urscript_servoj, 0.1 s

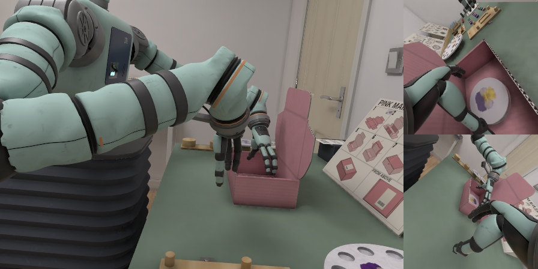R joints 11 63 -1 123 118 -87 -11, 375 -267 933, 3 7 -100, 34 94 7, 59, tips 12 3 105, 18 75 106, 4 76 106. L joints 59 35 -55 92 90 -65 0, 490 5 861, 1 -3 -100, -27 96 -4, 81, tips 13 28 92, 18 -106 93, 3 -107 94. Torso joints 251. Base. Camera 324 -799 1117, 0 98 -21, 100 1 8
servoj([0.1940, 1.1010, -0.0188, 2.1447, 2.0513, -1.5148, -0.1908]) # right
rq_move(68) # right
set_thumb([0.012, 0.003, 0.105]) # right
set_index([0.018, 0.075, 0.106]) # right
set_middle([0.004, 0.076, 0.106]) # right
servoj([1.0212, 0.6107, -0.9663, 1.6019, 1.5703, -1.1369, 0.0062]) # left
rq_move(0) # left
set_thumb([0.013, 0.028, 0.092]) # left
set_index([0.018, -0.106, 0.093]) # left
set_middle([0.003, -0.107, 0.094]) # left
set_torso([0.251])
set_base([0.000, 0.000, 0.0000])

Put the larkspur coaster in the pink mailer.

servoj([0.1949, 1.1018, -0.0186, 2.1468, 2.0510, -1.5144, -0.1884]) # right
rq_move(67) # right
set_thumb([0.013, 0.003, 0.105]) # right
servoj([1.0360, 0.7107, -0.9150, 1.6875, 1.6713, -1.2031, 0.0254]) # left
set_base([0.000, 0.000, -0.0001])
